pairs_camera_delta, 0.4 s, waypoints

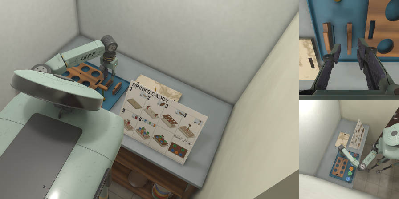R -241 -140 1488, -13 60 79, -88 -44 19, 36. Base. Camera 1219, 13 -60 -79

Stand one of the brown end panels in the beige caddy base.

position x=-8 y=+35 z=+44 | base forward=+0 left=+0 turn_left=+0.0
